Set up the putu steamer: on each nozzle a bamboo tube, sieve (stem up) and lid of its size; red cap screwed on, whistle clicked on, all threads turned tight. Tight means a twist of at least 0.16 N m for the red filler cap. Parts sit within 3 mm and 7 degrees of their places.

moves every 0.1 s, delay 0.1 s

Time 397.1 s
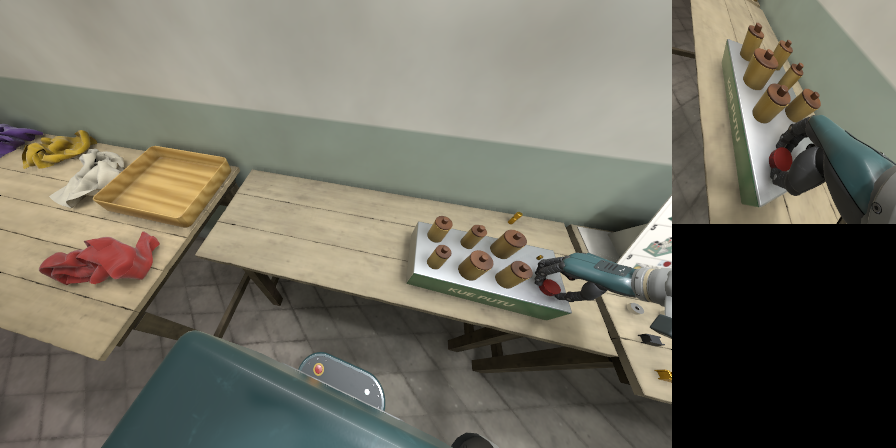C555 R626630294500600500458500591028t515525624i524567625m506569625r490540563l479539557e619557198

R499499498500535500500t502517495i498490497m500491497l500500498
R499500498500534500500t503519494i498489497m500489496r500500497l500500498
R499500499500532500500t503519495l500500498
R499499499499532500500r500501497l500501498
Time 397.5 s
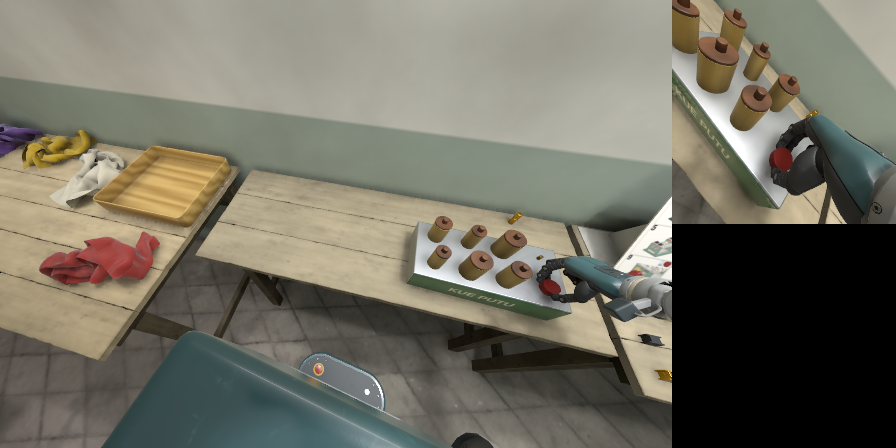C555 R627630294500600500499500600028t515526624i524567625m506570625r490540560l479539554e618555194

R498500498499533500500l500501498
R498500498499536500500
R498500498499538499500r500501498l500501499
R498500498499543499500
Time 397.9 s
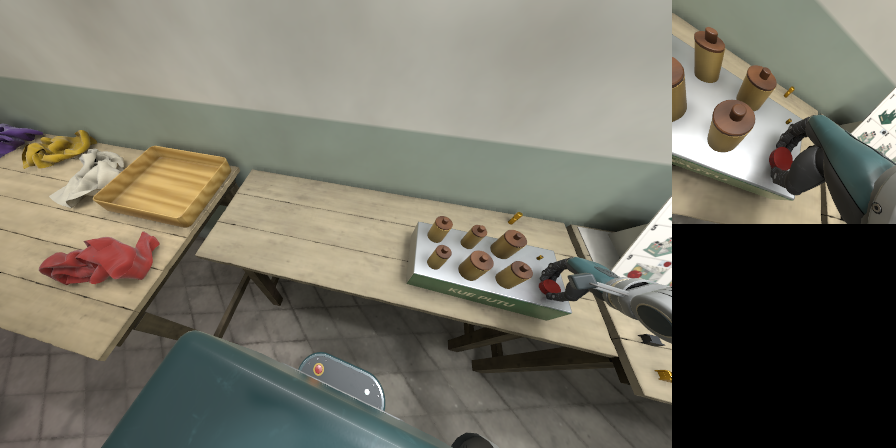C555 R626630294499600500544501590028t515526624i524568625m506570625r490541558l479540552e618555194

R498500498499550500500
R498500498499555500500r499501499l500501499e507518539
R498500498499556500500
R498500498498556500500
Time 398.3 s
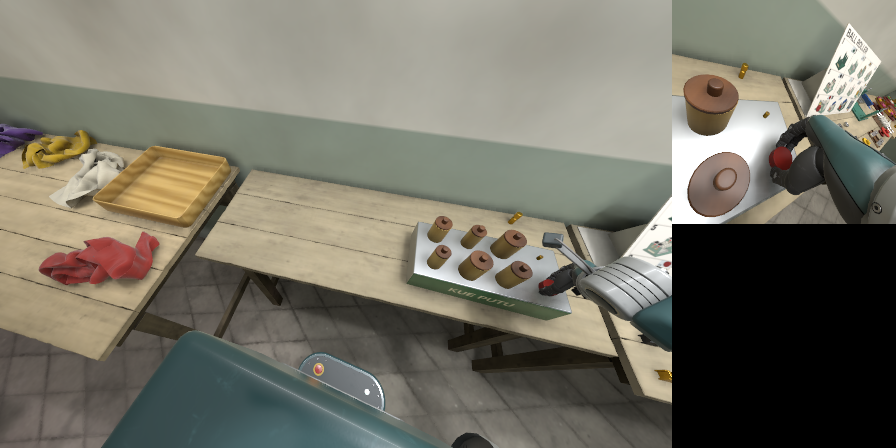C555 R626630295500600501594500533028t516526624i524568626m506570625r490542556l478542551e621563209

R498500498498556500500
R498500498498548500500
R497500498498538500500
R497500498499525501500e498505519
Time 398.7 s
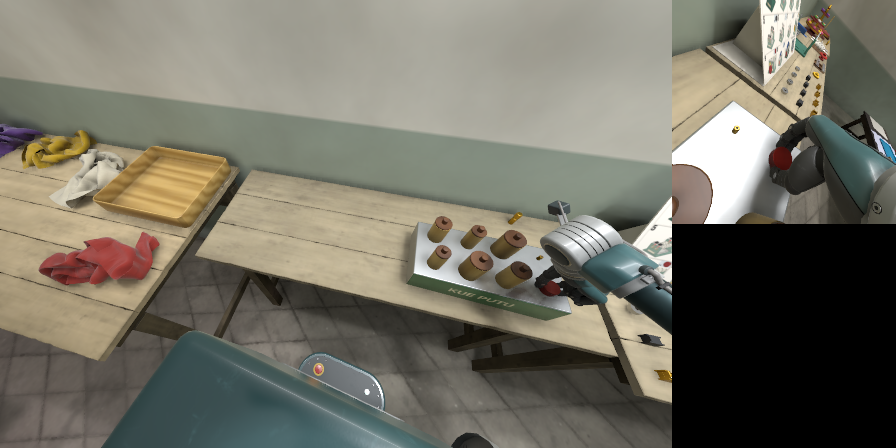C555 R627630294500600501593500463028t517526624i524568625m506569625r489542556l478542551e620570225

R497500498499515501500t500516495i498490497m499491497r500501500
R497499498499505500500t500507498i499496499m500496499
R497500498499498500500t499500500i500501500m500501500r500499500
R497499498499495500500t500499500i500501500r500499500
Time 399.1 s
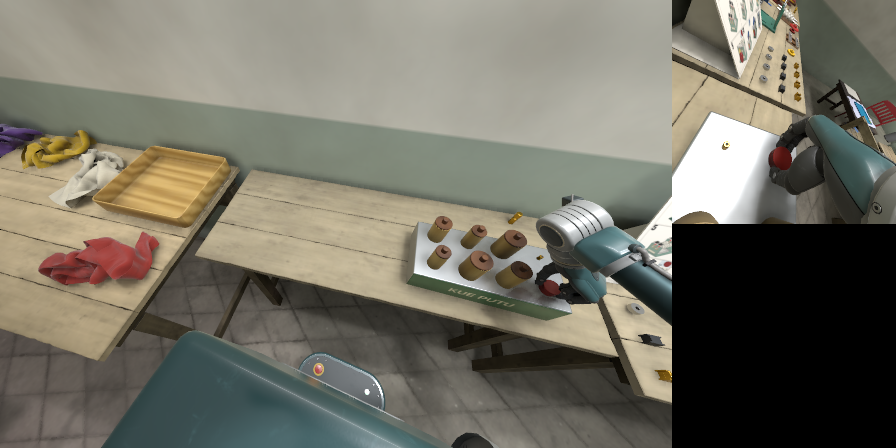C555 R627630294500600500584500446029t517525624i524568625m506569625r490543556l478542551e620570228

Rt499498500i500501500m500502500
R498500499t499498500i500501500m500502500
R499500500500500501500t499496500i500504500m500504500
Rt499496500i499506500r500498503l500499501
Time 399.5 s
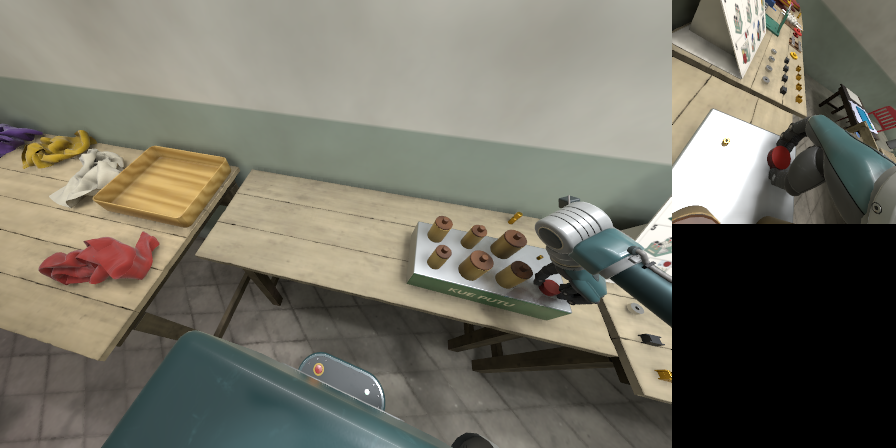C555 R627630294500600499587499450034t517522624i525571626m506572625r490542556l478542551e620570228

Rt499497500i499504499r500499506l501498505
R499499499500499500500t499498500i499501500r500499505l501497505
R499499499500488499500t499499500l501499506
R499499500500473499500r500500502
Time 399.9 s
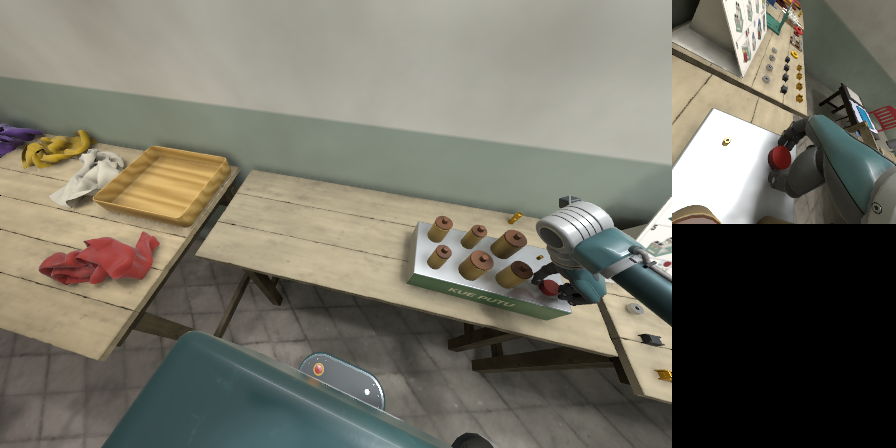C555 R627630294500600500587500451041t516519624i523575625m506575625r490540561l479539555e621570227

R498499499501459500500t499500500r500500502
R499499499501451500500r500500502l500500502
R499499499501448500500r500500502
R499499499500446500500r500500502
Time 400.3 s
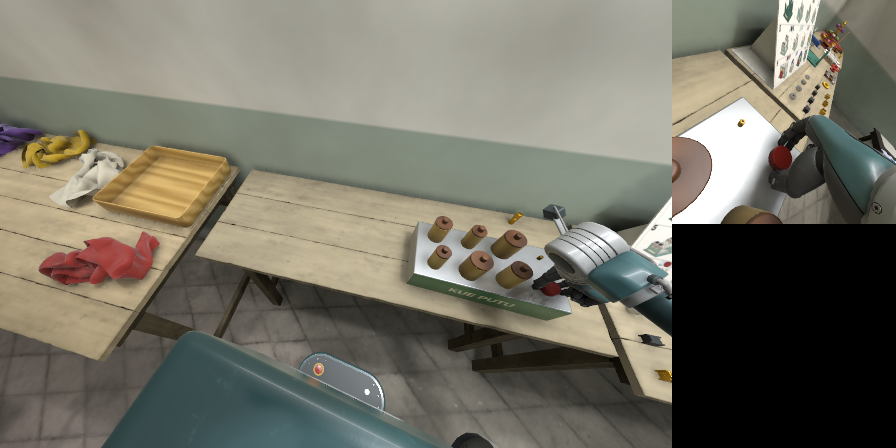C555 R627630294500600500600500499041t515519624i523575626m506575625r490540563l479540558e621566216

R498499499501446500500r500500502
R498499499501446500500
R499499499501452500500
R500498500501459500500
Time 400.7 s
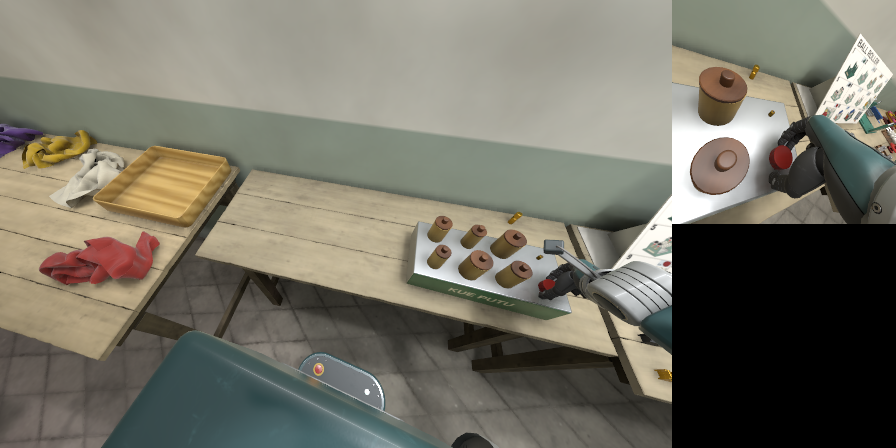C555 R626631294500600498573501569041t515519624i523575626m506575625r490540566l478539559e620558199

R500498500501463500500
R499499500501465500500
R500499499501467500500
R499499500501468500500
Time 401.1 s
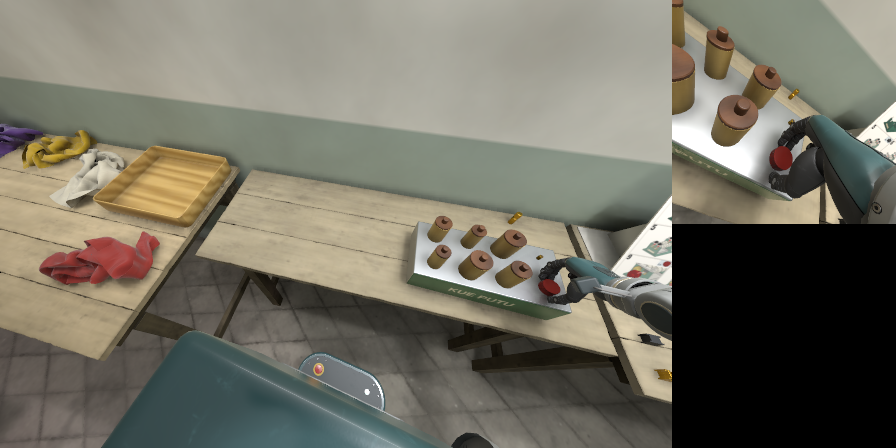C555 R626630294500600499520501598041t515519624i523575626m506575625r490540566l478539559e618554194

R499499500501468500500
R498499500501466500500
R498498500501464500500
R497498500501465500500t500505500i500494499m500496500
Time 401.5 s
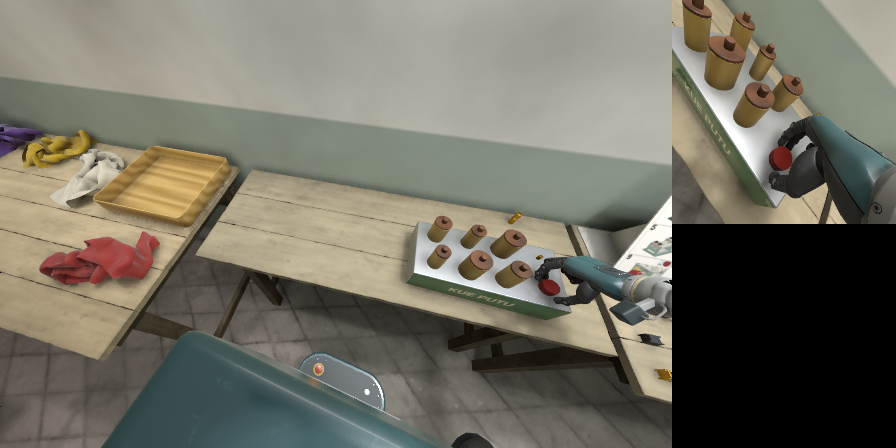C555 R627630294500600499474501597041t515519624i523575626m506575625r490540566l478539559e619557198

R498498500501469500500
R498499500500476500500i500495500m500496500e504504517
R498499500500487500500t500504500i500496500m500496500
Rt500499500m500496500
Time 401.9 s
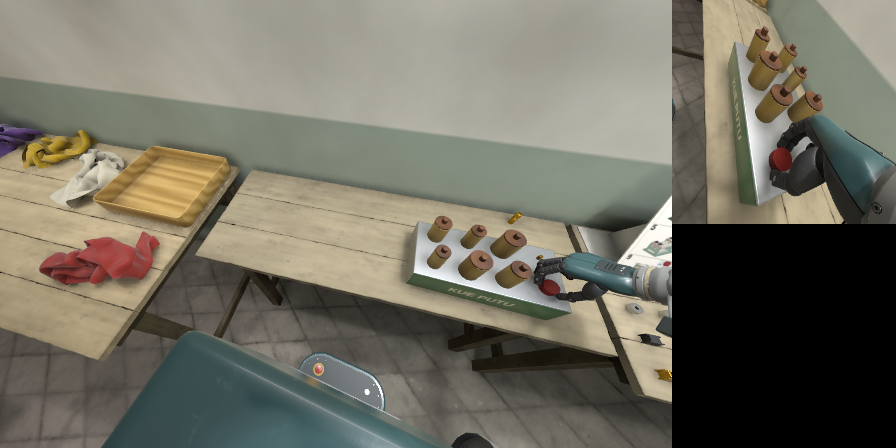C555 R626630294499600500439500579033t515522624i523570625m506571625r490540566l478539559e621559204

Ri500501500m500496500
R499500499500505499500t500505499i500499500m500499500
R499500499500514499500t501514497i500495499m500496498r500500498l501500498
R499500498500523500500t501518496i499492498m500494497r500500497
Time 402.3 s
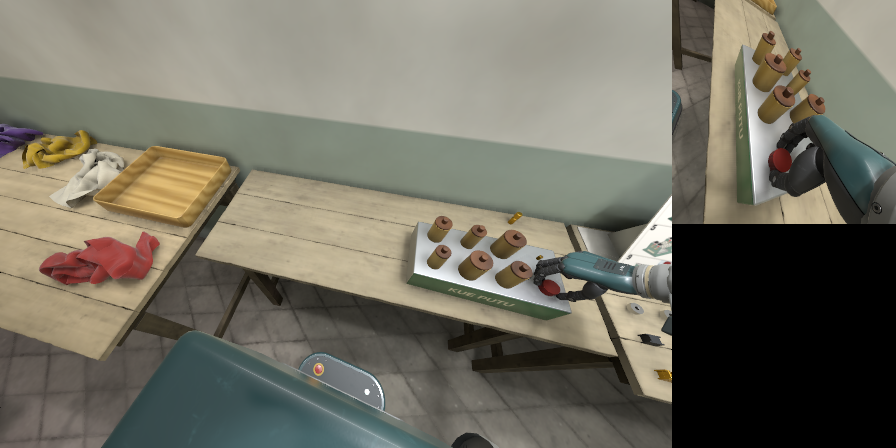C555 R626630294500600500440500580032t515521624i523569625m506568625r490540566l478539559e621559203

R499500499499531500500t501515496l501500497
R499500499499535500500t502515496i499492498m499491497r500500497
R499499499500535500500t503516496i499491498m499490497r500500497l501500498
R499499499500533500500t503518496i499490498l500500498
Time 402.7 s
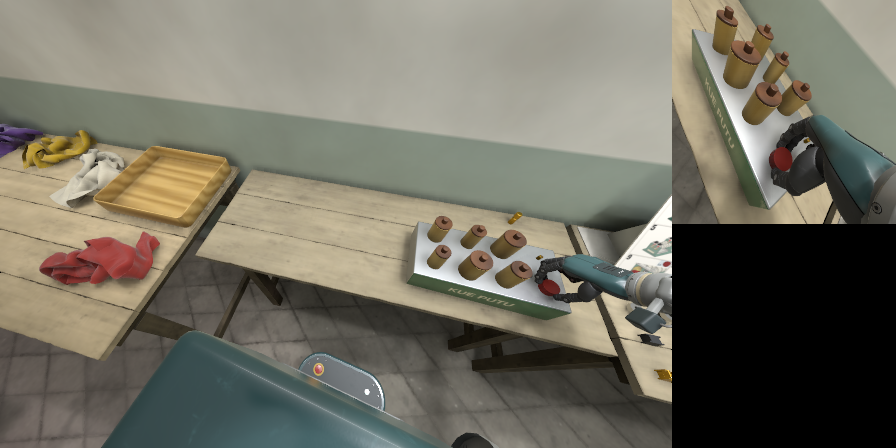C555 R627631294500600499475501597029t515525624i524568625m507569625r490540563l479539556e619556197

R499500499500532500500t503519495i498489497m500489496r500500497l500500498
R498500499500532500500t503520495l500500498
R498500499500534500500r500501497l500501498
R498500499499536500500l500501498
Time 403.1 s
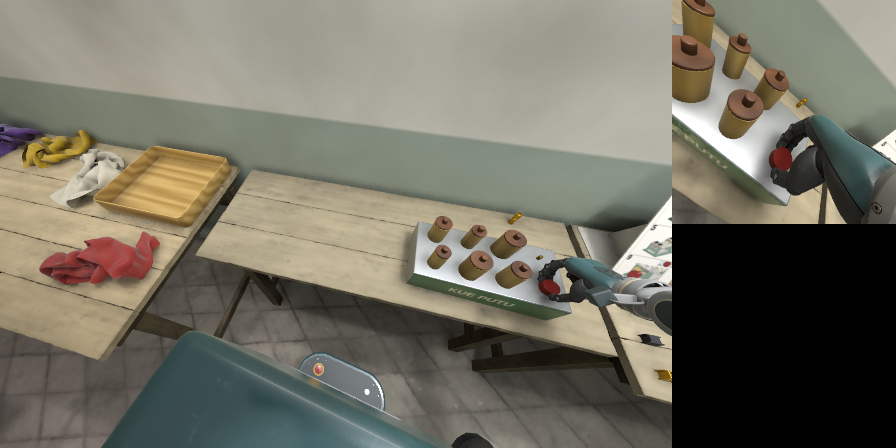C555 R626630294500600500527500596028t515526624i523568625m507569625r490540559l479540554e618554194

R499500499499538500500
R499500499499543500500
R499500499499550500500r500501499l500501499
R499500499499555500500
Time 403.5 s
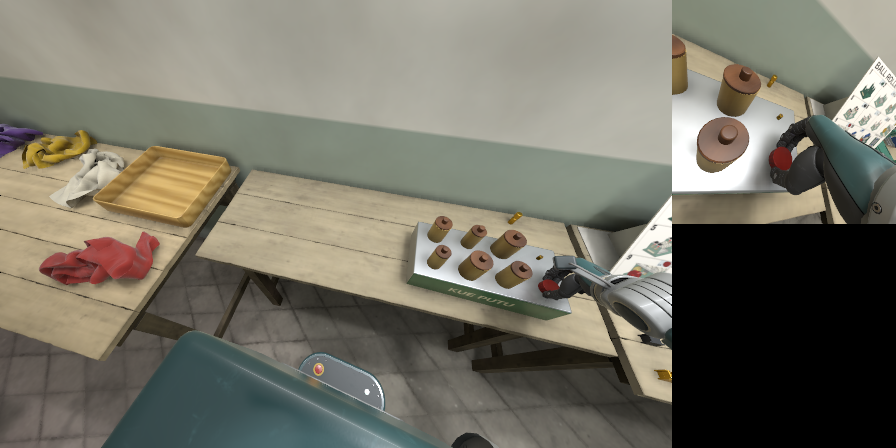C555 R627630295500600500574500567028t516526624i523568625m507569625r490541557l478541552e620559201

R498500499499556500500
R498500499499556500500i499488497r499501499e503518548
R498500499499555500500
R498500499499548500500
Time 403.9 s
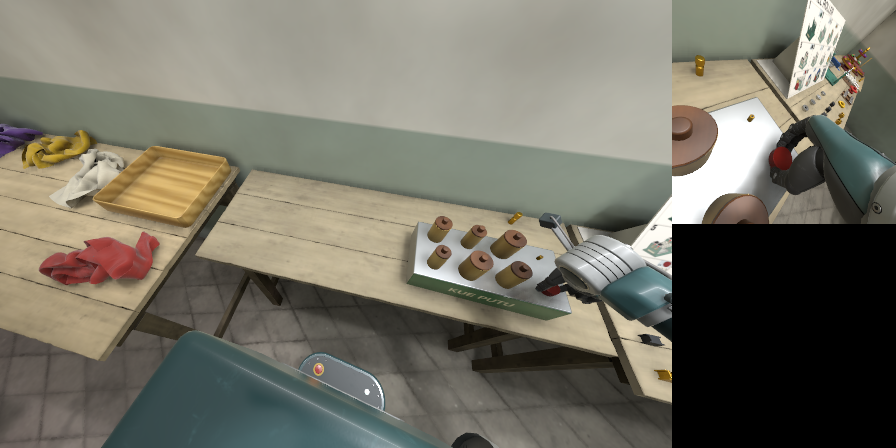C555 R627630295500600501600500504028t516526624i524568625m507569625r490542556l478542551e621565215

R498500499499538500500
R498500498499525500500
R498500498499514500500t501517495i498490497m499491497r500501500
Rt500507498i499496499m500496499
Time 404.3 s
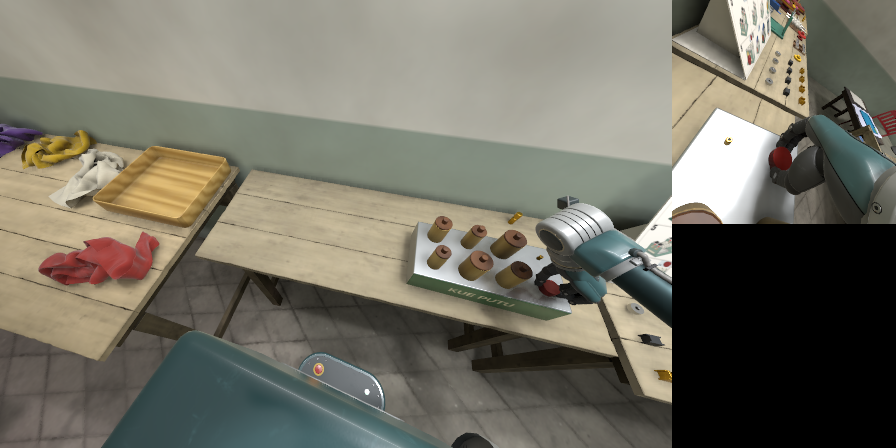C555 R627630294501600500586499448028t517525624i524568625m507569625r489542556l478542551e620571228

R498500499500497501500t499500500i500501500m500501500r500499500
R498500499500483501500t500499500r500499500
R498500498500470500500t500498500i500501500m500502500
R498500499500458500500t500498500i500501500m500502500
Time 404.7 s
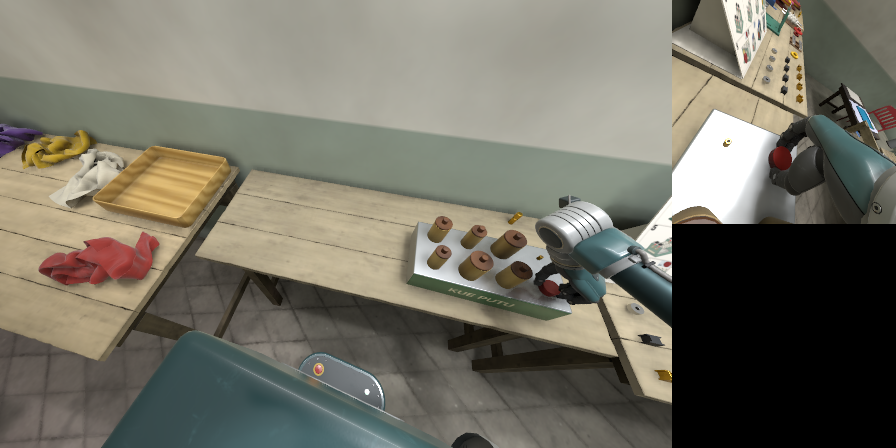C555 R627630294500600500589500454032t517524624i524570625m507570625r490542556l478542551e620570227

R499499500501451500500t500496500i500504500m500504500
R499498500501447500500t499496500i499504500r500498503l500499504
R499499498501446500500r500499506l500499503
R499499499501445500500l501498506
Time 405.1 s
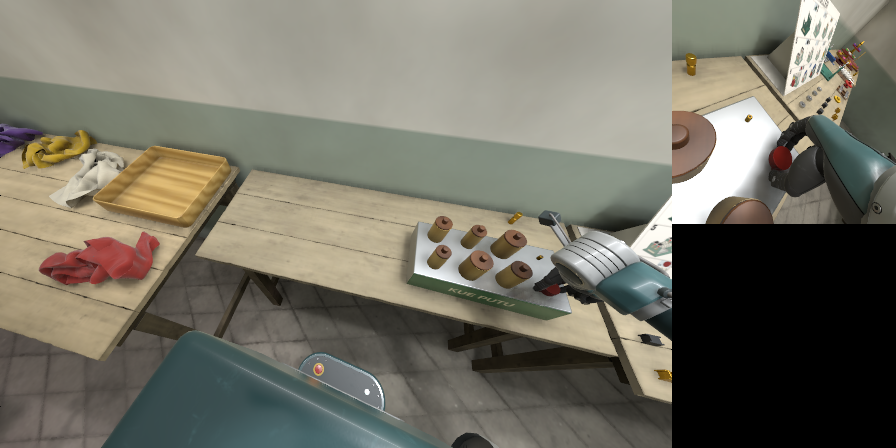C555 R627631295500600499598500517039t516520624i524574626m507574625r490541557l478541552e621564212

R499499499501446500500r500500503
R499498499501452500500r500500502l500500503
R499498499501459500500r500500502l500500502
R500498500501463500500r500500502
